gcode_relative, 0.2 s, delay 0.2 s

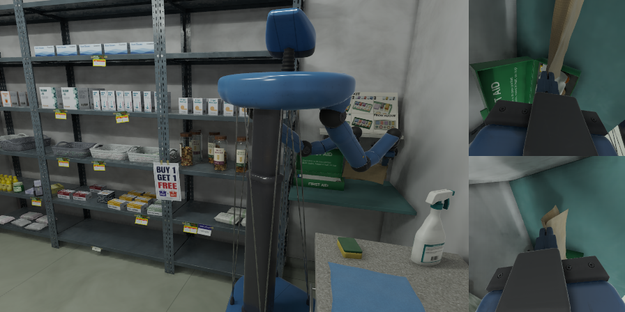R 707 -320 191, 43 20 -88, -79 -40 -47, 2. L 619 -143 191, 43 18 -88, -79 -39 -47, 2. Base. Camera -1097 -694 594, 72 66 -23, 68 -74 2

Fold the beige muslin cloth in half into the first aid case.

T1 G91 G1 X-3.5 Y12.9 Z0.2 A1.2 B-2.5 C0.0 S1.9
T2 G91 G1 X-3.7 Y13.3 Z0.2 A1.3 B-1.9 C0.3 S1.8
